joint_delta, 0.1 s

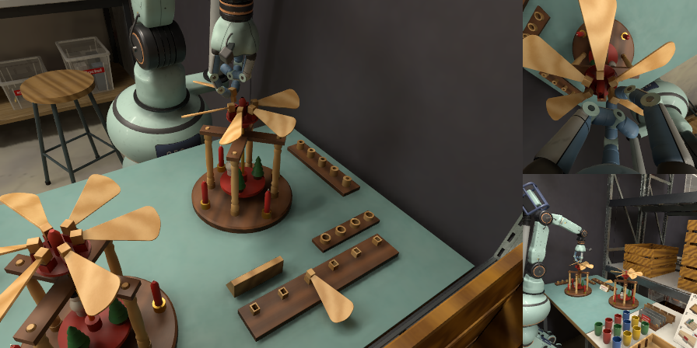R joints -4 -6 109 1 71 164, 343 31 1097, -7 2 -100, -93 -35 6, 23, tips 0 28 101, 13 9 147, -10 9 147. Torso joints 236. Base. Camera 958 -308 1432, -65 44 -62, 53 84 4

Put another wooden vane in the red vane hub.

R500500500500500500485t500500501i490498497m509498496 B500500500
